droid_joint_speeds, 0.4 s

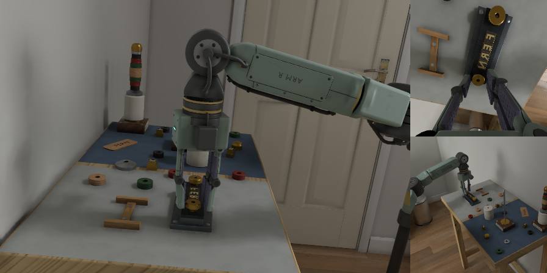R joints -42 105 86 55 80 101 77, 857 159 915, 0 0 -100, -100 1 0, 34. Torso joints 573. Base. Camera 1029 791 1219, -26 -92 -28, -96 25 9

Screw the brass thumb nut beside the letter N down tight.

[0.00, 0.04, 0.08, 0.00, -0.09, -0.04, -2.07, 0.72, 0.000, 0.000, 0.000, 0.000]
